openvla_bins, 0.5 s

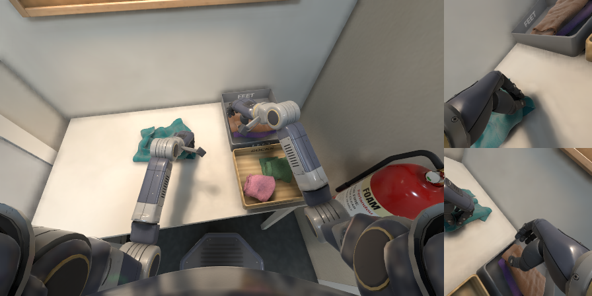R 53 -106 692, -16 32 93, -56 -81 18, 44, tips 15 17 124, 21 76 125, 4 76 125, -13 77 122, -28 79 109. L -134 5 773, 1 47 88, -17 87 -46, 3, tips 17 -35 126, 21 -52 126, 4 -54 125, -13 -48 122, -28 -49 109. Base. Head 0 58. Camera 1507, 0 -53 -85

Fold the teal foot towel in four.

128 128 128 128 128 128 116 128 128 128 128 128 128 128 128 128 128 128 128 128 128 128 124 168 103 128 141 150 0 128 128 128 128 128 128 128 128 128 128 128 128 128 128 128 128 128 128 128 128
